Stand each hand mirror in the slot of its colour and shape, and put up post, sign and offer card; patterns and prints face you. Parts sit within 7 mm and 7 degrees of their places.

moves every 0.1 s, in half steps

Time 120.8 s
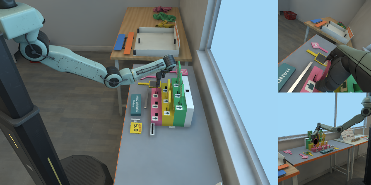C539 R529711544483599501505500600049t519509649i519601650m508552585r487548575e461664487

R500472500m500500496r500500497
R500466500m500500496r500501497
R500464500i501488499m500500496r500501497
R498464501
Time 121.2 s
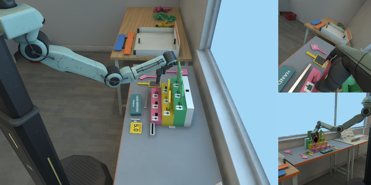C539 R529703544483599500506500600049t520508648i519600649m508553579r487549571e461663487

R500470500m500500497r500501497
R500480500
R500490500m500501498r500501498
Rm500501498r500501498
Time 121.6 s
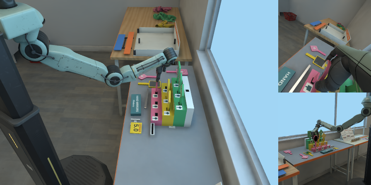C539 R529700544483599500505500600049t520508648i519600649m508553577r487550568e462662488

hold
hold
R500496500
R500484500e499488498
R500470500e499472498
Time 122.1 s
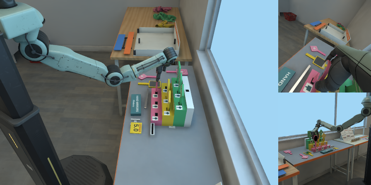C539 R529698544483599500506500600049t520508648i519600649m508554576r487551567e462661488

R500458500e499462498
R498454501e500460500
R498454501e500460500
R500458500e499462498
